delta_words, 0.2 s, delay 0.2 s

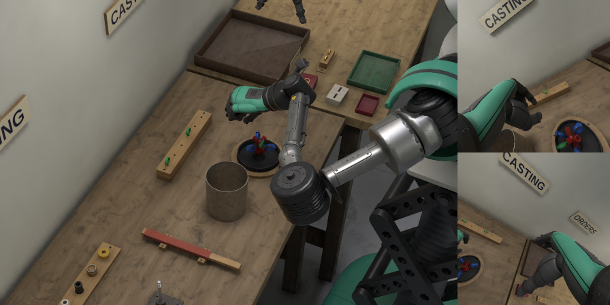R 145 1060 1547, 0 100 0, -86 0 51, 96, tips 15 -12 123, 21 106 124, 4 106 125, -13 107 122, -28 104 102. L 49 1260 1388, -19 96 21, 92 25 -31, 9, tips 15 -29 124, 15 -64 126, 6 -44 74, -10 -40 66, -22 -39 59. Camera 2227, 1 71 71, 100 -2 0

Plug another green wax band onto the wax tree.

R right 0 L left 81 down 30 away 41 tipnear 13 cw 1 tipright 5 close 1t500500500i500499500m500500500r500500499l501500500
